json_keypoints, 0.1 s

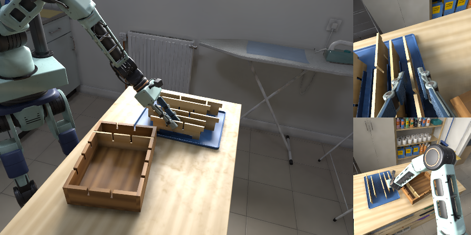R 515 411 72, 58 40 -71, 56 -83 -1, 28. Base. Camera 1133 -161 699, -59 56 -59, 65 76 7
{"arm": {"points": [445.5, 362.5, 157.0, 501.4, 430.4, 71.8, 528.4, 390.7, 71.4]}, "base": [0.0, 0.0, 0.000]}

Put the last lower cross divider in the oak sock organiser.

{"arm": {"points": [445.6, 362.8, 157.3, 501.3, 430.3, 71.8, 528.4, 390.7, 71.5]}}
